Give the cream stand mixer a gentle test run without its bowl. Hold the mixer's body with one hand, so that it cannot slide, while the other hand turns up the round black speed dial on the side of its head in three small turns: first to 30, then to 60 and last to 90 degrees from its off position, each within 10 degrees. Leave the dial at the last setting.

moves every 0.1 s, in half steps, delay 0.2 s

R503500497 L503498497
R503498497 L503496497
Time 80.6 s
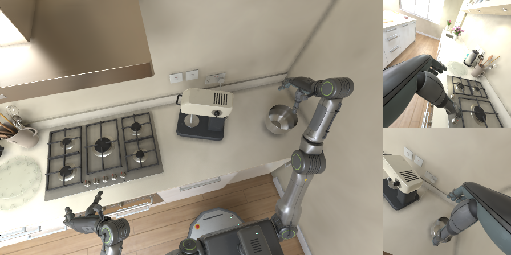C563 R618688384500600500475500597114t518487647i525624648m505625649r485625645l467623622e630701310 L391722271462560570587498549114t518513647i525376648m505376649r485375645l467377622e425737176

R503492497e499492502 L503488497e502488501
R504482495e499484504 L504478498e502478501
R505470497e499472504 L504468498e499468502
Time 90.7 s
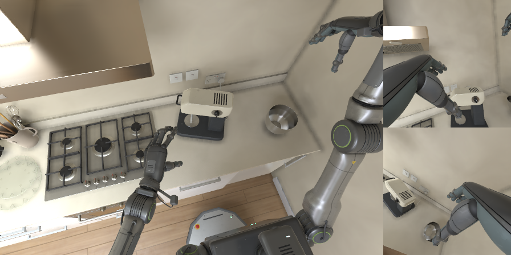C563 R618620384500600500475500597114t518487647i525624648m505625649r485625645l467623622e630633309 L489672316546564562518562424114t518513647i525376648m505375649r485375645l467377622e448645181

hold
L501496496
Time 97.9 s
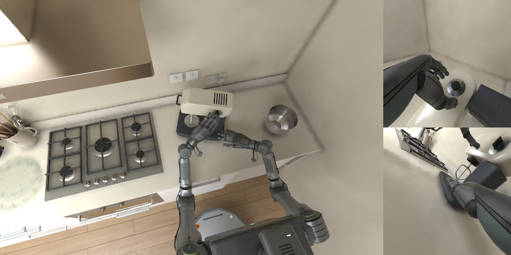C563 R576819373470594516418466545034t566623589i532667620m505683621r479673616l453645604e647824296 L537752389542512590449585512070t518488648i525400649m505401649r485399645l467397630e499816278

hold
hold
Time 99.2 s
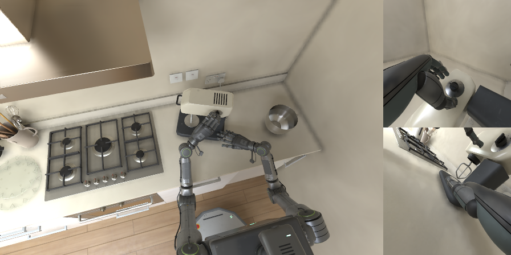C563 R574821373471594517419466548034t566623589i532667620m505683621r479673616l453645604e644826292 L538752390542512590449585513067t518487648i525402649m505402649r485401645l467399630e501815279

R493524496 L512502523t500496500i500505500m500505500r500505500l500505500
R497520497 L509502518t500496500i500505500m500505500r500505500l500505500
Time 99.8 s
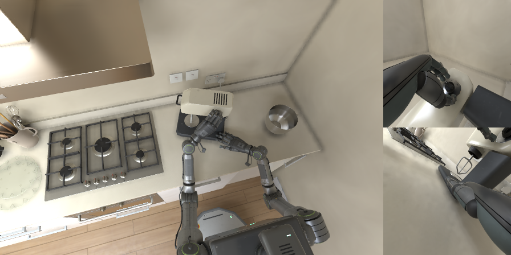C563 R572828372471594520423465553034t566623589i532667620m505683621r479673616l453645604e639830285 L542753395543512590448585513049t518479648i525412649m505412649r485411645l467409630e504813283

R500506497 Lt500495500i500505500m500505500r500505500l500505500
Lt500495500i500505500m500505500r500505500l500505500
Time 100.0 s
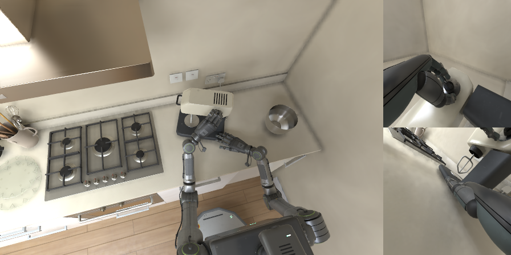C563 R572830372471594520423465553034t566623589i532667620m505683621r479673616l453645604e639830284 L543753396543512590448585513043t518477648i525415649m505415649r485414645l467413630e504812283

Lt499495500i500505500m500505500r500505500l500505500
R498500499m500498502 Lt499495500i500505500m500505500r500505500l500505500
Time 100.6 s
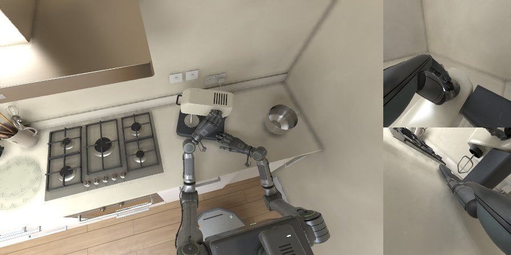C563 R573830372471593520423464553034t566623589i532667620m505684620r479673615l453645604e639830283 L543753396543512590448585513027t518468648i525422650m505423650r485424645l467422630e504812283

Rm501497504r500499501 Lt501490497i500508498m500506499
Lt502481494i500513497m500509498
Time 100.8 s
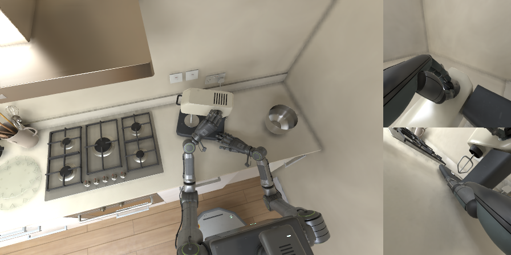C563 R572830372471593520423464553034t566623589i532667620m505683620r479673615l453645604e639830283 L543753396543512590448585513025t518465649i525422649m505422649r485426645l467425630e504812283

Lt502474491i499515496m500510497
Rr499499502
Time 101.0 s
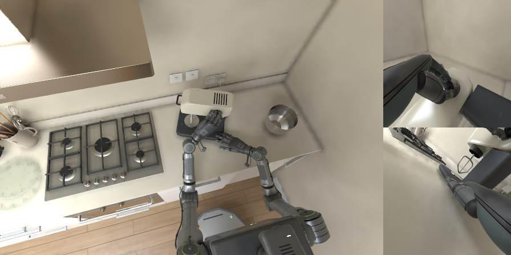C563 R572830372471593520423464553034t566623589i532667620m505683620r479673615l453645604e639830283 L543753396542512590448585514024t518465648i525423649m505423649r485428645l467427630e504812283

Rm500496504 Lt502474491i499514495r500501500l500501500
L498498499499502502500
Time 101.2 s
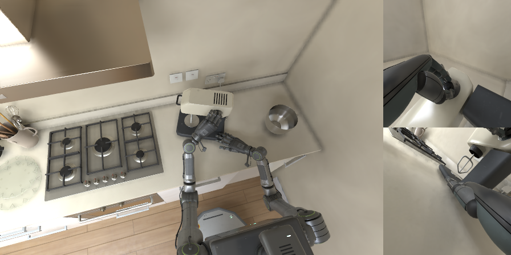C563 R572830372471593520423464553034t566623589i532667620m505683620r479672616l453645604e639830283 L543753396542511590448585514022t518464648i525424649m505424649r485429645l467427630e504812283

Rr500497502 L498498499501502514500
Rr500497503 L498496499504502529500
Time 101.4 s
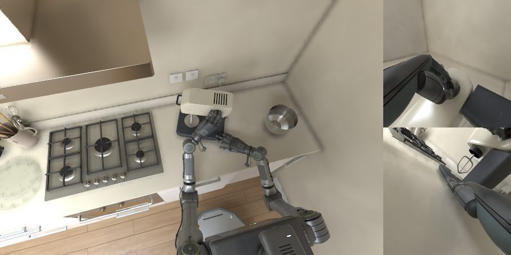C563 R572830372471593520423464553034t566623589i532667620m505683621r479673616l453645604e639831283 L543753396542511590448585514021t518464648i525424649m504424649r485429645l467427630e504812283

Rr500498501 L500496497507502542500t502478493i499513496
Rm501497504r500499500 L500496497508502546500t501482495i499512497m501508498
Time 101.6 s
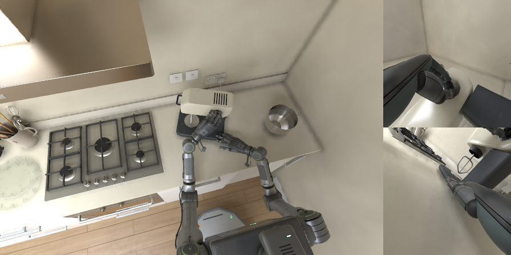C563 R572830372471593520423464553034t566623589i532667620m505683621r479672617l453645604e639830283 L543753396543512590447583514021t518463648i525424649m504424649r485429645l467428630e503812284

L500496497508502546500
Rr501499502 L498496499507502545500t501483495i500511497m501507498
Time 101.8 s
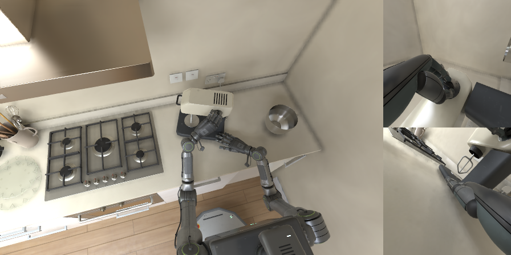C563 R572830372471593521423464553034t566623589i532667620m505683621r479672617l453645604e639830283 L543753396542515590437576516021t518463648i525424649m504424649r485430645l467428630e501810286

Rm501496504r501498502 L498498499507502545500
Rr501498502 L500498500505502544500
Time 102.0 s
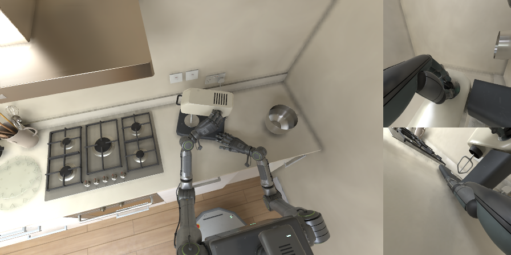C563 R572830372471593521423464553034t566623589i532667620m505683621r479671616l453645604e639831283 L543753396540518590428566518022t518464648i525424649m505424650r485430645l467428630e499808288

Rm501496504r500500501 L498498499506502531500t501481494m500508497
Rr500498502
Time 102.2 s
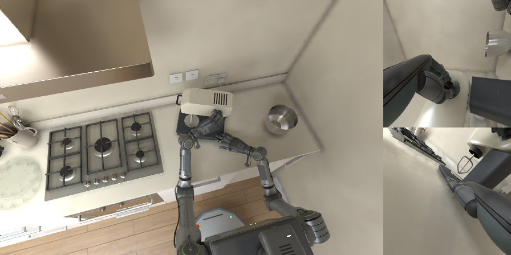C563 R572830372470593521423464553034t566623589i532667620m505683621r479672617l453645604e639831283 L543752396537522590419556520022t518464648i525424649m505424650r485430645l467428630e497805291

Rr500500501 L498500499t501479493i499513496m500509496
L498500499499500502500t501477492i499515495m501510496
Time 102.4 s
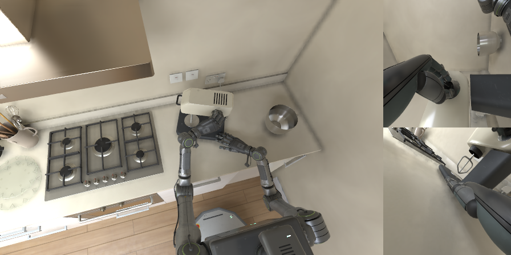C563 R572830372471593521423464553034t566623589i532667620m505683621r479672616l453645604e639830283 L543752396535524590414546521022t518463648i526424649m505424650r485430645l467428630e496803293

Rr501500500 Lt501476492
Rr500501499
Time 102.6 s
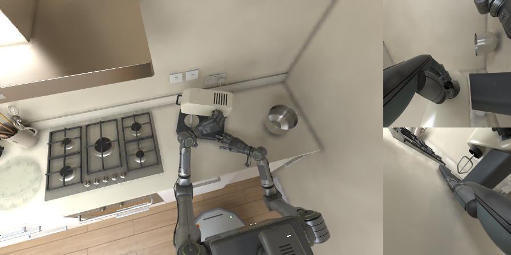C563 R572830372470593521423464553034t566623589i532667620m505683621r479672616l453645603e639830283 L542752396535524591413544522021t518463648i525423649m504424650r485430645l467428630e495803293

Rm501496505
Rr500499500
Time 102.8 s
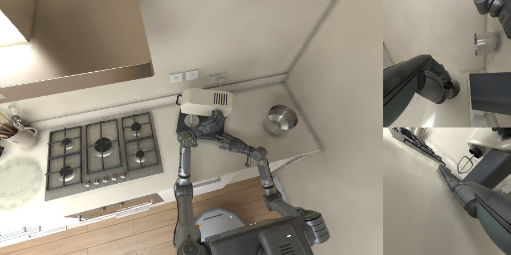C563 R572830372471593521423464553034t566623589i532667620m505683621r479672616l453645603e639830283 L543753396535525590413543522021t518463648i525424649m505424650r485430645l467428630e495802293

Rr500499501
L498500499502500501500
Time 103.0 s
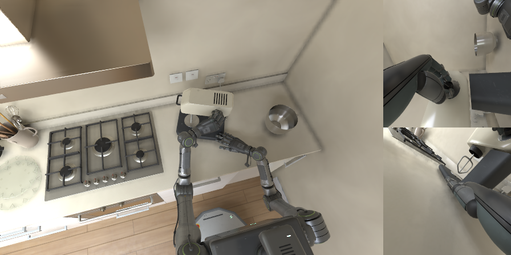C563 R572830372471593520423464553034t566623589i532667620m505683621r479674615l453645603e639830283 L542753396535525590413543522021t518463648i525424649m505424650r485430645l467428630e495802294

L501500498503500513500
L501498498505502528500
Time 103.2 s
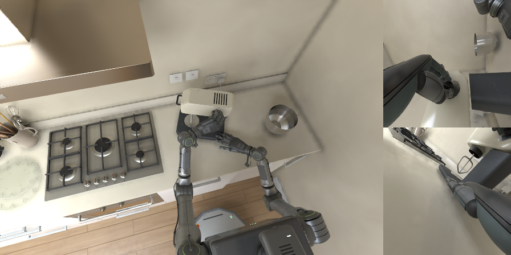C563 R572830372470593520423464553034t566623589i532667620m505683621r479672616l453645603e639830283 L542753396535525590413543522021t518463648i525424649m505424650r485430645l467428630e495802294

L501498498506502539500
L501498498507502542500
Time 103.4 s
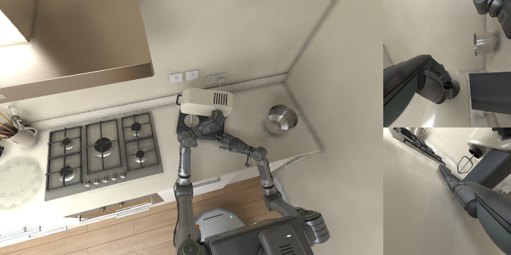C563 R572830372470593520423464553034t566623589i532667620m505683621r479673616l453645603e639831283 L542753396534525591412542522021t518463648i525424649m505424650r485430645l467428630e495802294

L501498498508502543500t502479493i499514496
L501498498507502545500t503476492i499515495
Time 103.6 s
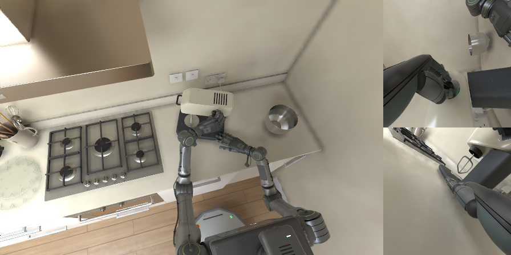C563 R572830372470593520423464553034t566623589i532667620m505683621r479673616l453645603e639831283 L542752396532527591408531523021t518463648i525424649m505424650r485430645l467428630e495800296

L501498498507502545500
L501498498505502541500
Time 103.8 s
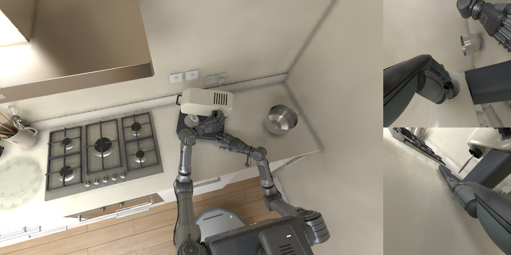C563 R572830372470593521423464553034t566623589i532667620m505683621r479673616l453645603e639831283 L542752396529528591405519524021t518463648i525424649m505424650r485430645l467428630e496797298

L500500497505502528500
hold
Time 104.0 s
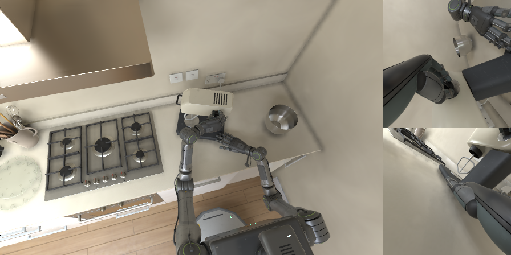C563 R572830372470593521423464553034t566623589i532667620m505683621r479673616l453645603e639831283 L542752396525530592403505525021t518463648i525424649m505424650r485430645l467428630e497795300

hold
L498500499499500502500
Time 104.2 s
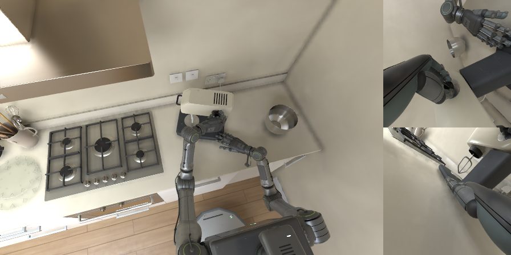C563 R572830372470593521423464553034t566623589i532667620m505683621r479673616l453645603e639831283 L542752396522531592403494525021t518463648i525424649m505424650r485430645l467428630e498793302

Rm500495505
hold
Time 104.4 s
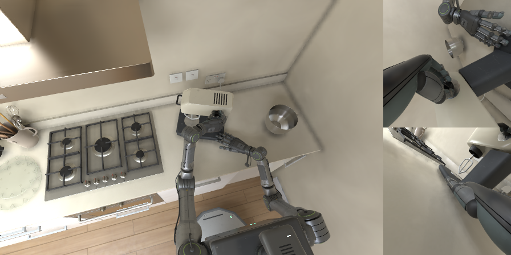C563 R572830372470593520423464553034t566623589i532667620m505683621r479673616l453645603e639831283 L542752396522531593404492525021t518463648i525424649m505424650r485430645l467428630e498793302

hold
hold
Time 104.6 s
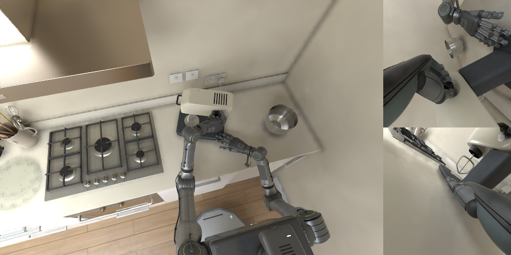C563 R572830372470593521423464553034t566623589i532667620m505683621r479673616l453645603e639831283 L542752396522531593404492525021t518463648i525424649m505424650r485430645l467428630e498792302

hold
hold
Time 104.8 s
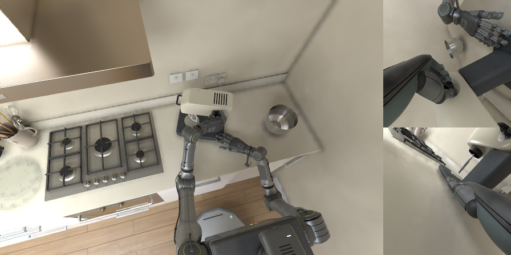C563 R572830372470593520423464553034t566623589i532667620m505683621r479673616l453645603e639830283 L542752396522531593404492525021t518463648i525424649m505424650r485430645l467428630e498792302

L498502499503502513500
L501500498505502525500
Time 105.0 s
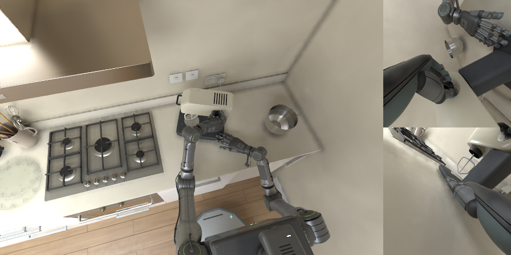C563 R572830372470593520423464553034t566623589i532667620m505683621r479673616l453645603e639830283 L542752396522531593404492525021t518463648i525424649m505424650r485430645l467428630e498792302

Rm501495505 L501500498506502536500
L501500498506502539500
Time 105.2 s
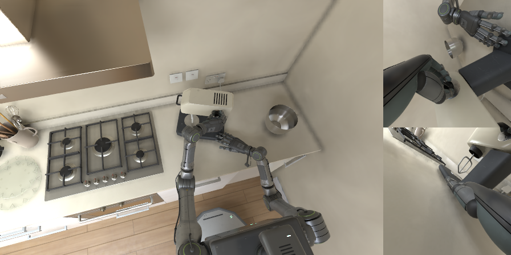C563 R572830372470593520423464553034t566623589i532667620m505683621r479673616l453645603e639830283 L542752396521531593404490525021t518463648i525424649m505424650r485430645l467428630e498792303

L501502498507502542500
L501502498507502542500
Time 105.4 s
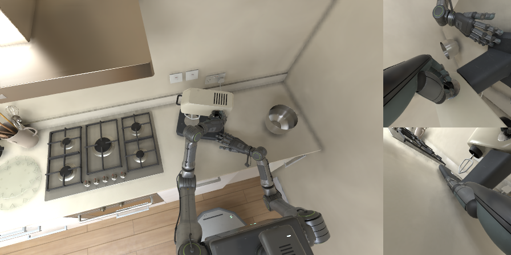C563 R572830372471593520423464553034t566623589i532667620m505683621r479673616l453645603e639830283 L542752396519531593405480526021t518463648i525424649m505424650r485430645l467428630e500790304

Rm501495506 L501502498507502542500t502477492m501511495
L500502497505502538500
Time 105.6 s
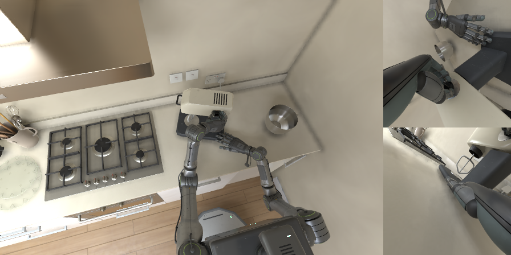C563 R572830372471593520423464553034t566623589i532667620m505682621r479673616l453645603e639830283 L542752396515531594409468526021t518463648i525424649m505424650r485430645l467428630e503788305

L498502499504502527500
L498502499
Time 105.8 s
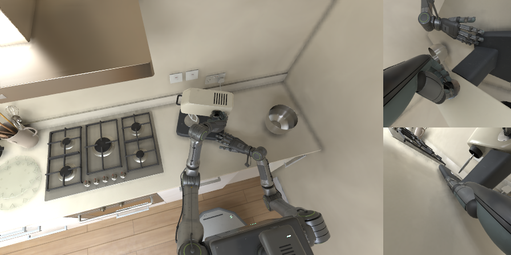C563 R572830372471593520423464553034t566623589i532667620m505682621r479673616l453645603e639830283 L542752396512531594414456525021t518463648i525424649m505424650r485430645l467428630e506786307

hold
hold
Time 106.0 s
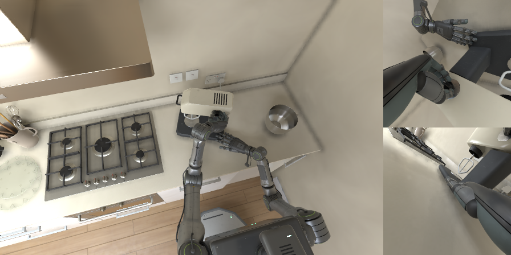C563 R572830372470593520423464553034t566623589i532667620m505683621r479673616l453645603e639830283 L543752396509530595419447525021t518463648i525424649m505424650r485430645l467428630e509785307

hold
Lt501488497i499508498m500506498
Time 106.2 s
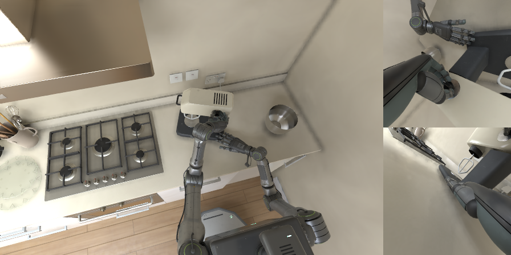C563 R572830372470593520423464553034t566623589i532667620m505683621r479673616l453645603e639830283 L543752396509530595420446525021t518463648i525424649m505424650r485430645l467428630e509785307

Lt500499500i500501500m500501500
Lt500501500i500499500m500499500r500499500l500499500
hold
L498500499t501500500i500499500m500499500r500498500l500498500
Rm500495505 Lt501500500i500498500m500499500r500498500l500498500
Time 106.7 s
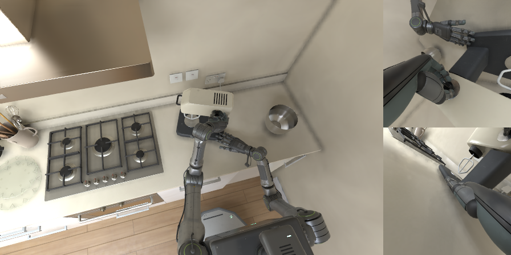C563 R572830372470593520423464553034t566623589i532667620m505683621r479673616l453645603e639830283 L542752396509531595420446525025t517465648i525423649m504423650r485429645l467428630e509785307

Lt501504500i500495500m500495500r500494500l500494500
Lt500509500i500492500m501491499r500489500l501490500
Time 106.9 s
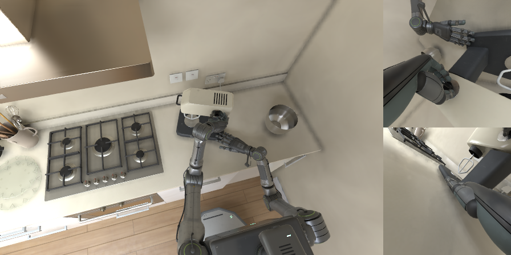C563 R572830372470593521423464553034t566623589i532667620m505682621r479673616l453645603e639831283 L542753396509531595420446525026t517466648i525423649m504422650r485428645l467427630e509785307

Lt500512500i500490500m500490499r500485500l499484500
Lt500511500i500489500m500490499r500485500l500485500
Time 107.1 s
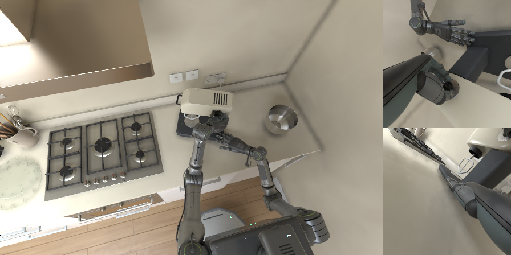C563 R572830372470593521423464553034t566623589i532667620m505682621r479673616l453645603e639831283 L542753396509531595420446525031t518468648i525419649m504419650r485425645l467423630e509785307

Lt500511500i500489500m500491500r500487500l500486500
Lt500513500i500489500m500490500r500488500l501491500
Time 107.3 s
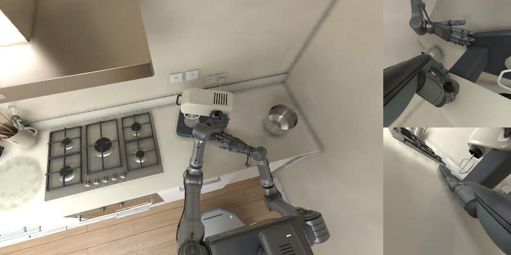C563 R572830372470593521423464553034t566623589i532667620m505682621r479673616l453645603e639831283 L542753396509531595420446525045t518475648i525413649m505412649r485415645l467412630e509785307

Lt500514500l500492500
Lt500512500i500497500
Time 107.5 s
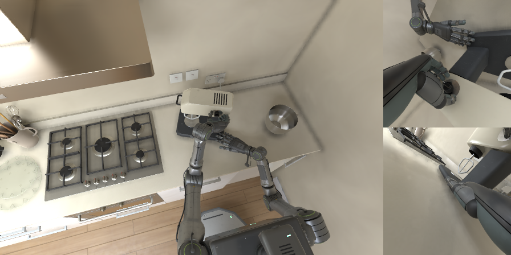C563 R572830372470593520423464553034t566623589i532667620m505682621r479673616l453645603e639831283 L542752396509531595420446525057t518481648i525405649m505406649r485406645l467404630e509785307

Lt500509499
hold
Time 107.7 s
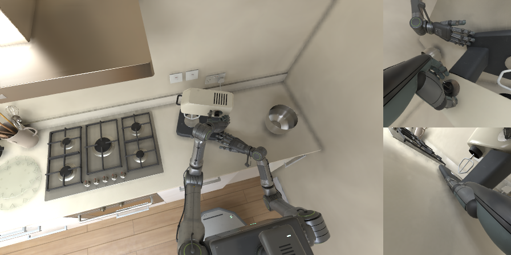C563 R572830372470593520423464553034t566623589i532667620m505682621r479673616l453645603e639830283 L543752396509530595420446525069t518488648i525400649m505401649r485401645l467399630e509785307

hold
Lt499502500
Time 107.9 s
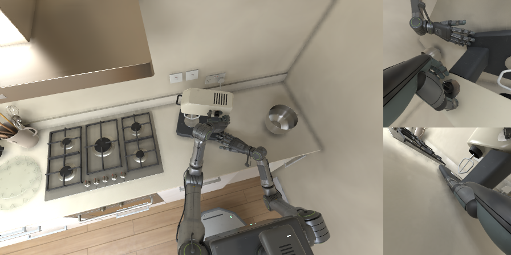C563 R572830372470593520423464553034t566623589i532667620m505682621r479673616l453645603e639830283 L543752396509530595420446525073t519492648i525400649m505401649r485400645l467398630e509785307

L498498499t499500501
hold
L496498489t499499501
L493498474t498499500
R503490497 L489500457500500497500t499497500
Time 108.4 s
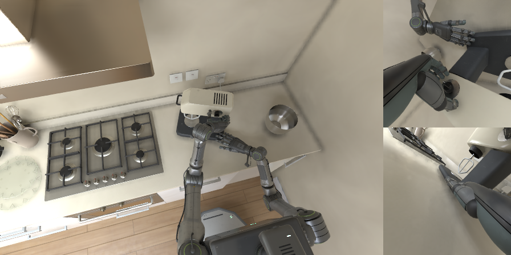C563 R572830372470593520423464553034t566623589i532667620m505682621r479673616l453645603e639830283 L542752396509530595420446525073t519492648i525401649m505401649r485400645l467398630e509785307

R505470497497496497500m500496506 L485500443499502494500t500497500
R514448496497492497500 L481502435501502493500
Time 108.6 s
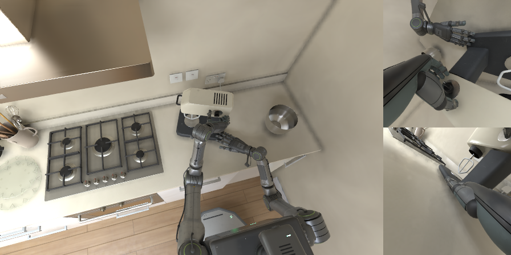C563 R572830372470593520423464553034t566623589i532667620m505682621r479673616l453645603e639830283 L542752395509530595420446525073t517492648i525401649m505401649r485400645l467398630e509786307

R526432493498488499500m500498502 L479502431502502491500
R544430485501488498500m500503497 L479504431502502491500
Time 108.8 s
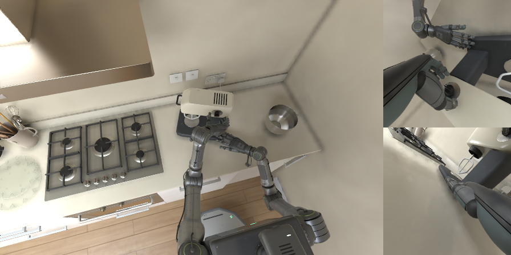C563 R573829372471593520423465553033t566623589i532667620m505680624r479673616l453645603e640830284 L541753390509530595419447525071t517490648i525401649m505401649r485400645l467398630e509788305

R560436472500488500500m500505494 L480504434501504493500
R573446459500492500500m500505494 L482504441501504493500
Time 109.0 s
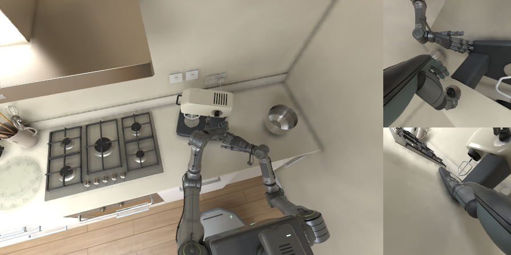C563 R575823372470594518421465550031t566623589i532667620m505678627r479673616l453645603e643828289 L540753384511530595418449525071t517489648i525401649m505401649r485400645l467398630e507791303

R577454452m500504495 L482504446
R575460451m500504495 L488504459501502496500
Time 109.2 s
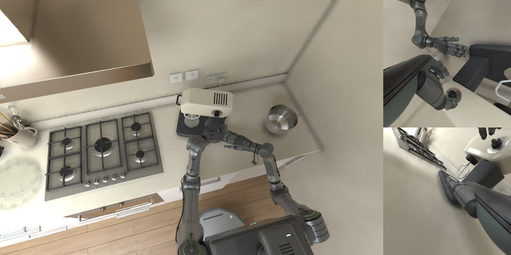C563 R579818370470594518419465547032t566623589i532667620m505680626r479673616l452645603e651826292 L538753379512529595417451526071t517489648i525401649m505401649r485400645l467398630e506794301

R568464453m500504495
R560468456498498499500m500502497
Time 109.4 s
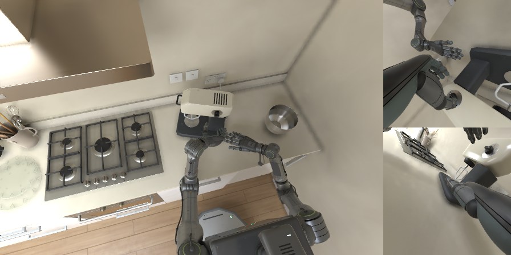C563 R586814366470594517418465546032t566623589i532667620m505680625r479673616l452645603e662823292 L537754374514528595416452526071t517489648i525401649m505401649r485400645l467398630e504797299

R549472460m500502497
R537478468m500502497l500502497 L497498497
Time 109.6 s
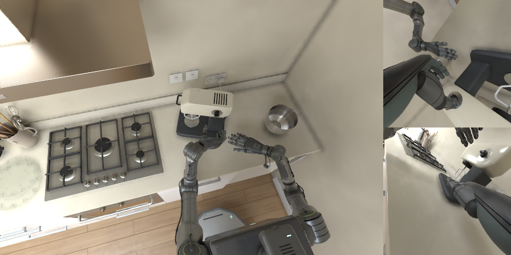C563 R593810362470594518418465546033t566623589i532667620m505682623r479673616l452645603e672820290 L536754371514528595416453527071t517489648i525401649m505401649r485400645l467398630e503798298

hold
hold
